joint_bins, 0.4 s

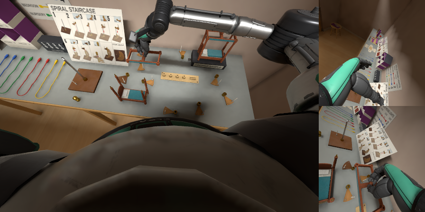R joints 74 34 -84 102 54 -59 37, 489 6 220, 1 0 -100, 80 59 1, 5, tips 16 39 123, 21 60 124, 4 58 124, -10 40 66, -22 39 60. L joints 19 123 22 115 84 -89 153, 410 406 685, 89 0 -46, 13 -95 27, 96, tips 15 12 123, 21 -106 124, 4 -106 125, -13 -107 122, -28 -104 102. Torso joints 418. Base. Head -8 68. Camera 59 -8 602, 37 -5 -93, -14 -99 0

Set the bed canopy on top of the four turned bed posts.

123 102 123 157 97 95 179 0 128 128 128 128 128 128 128 128 128 128 128 128 128 128 128 128 128 128 128 128 128 128 255 128 128 128 128 128 128 128 128 128 128 128 128 128 128 128 129 128 128 128 128 128
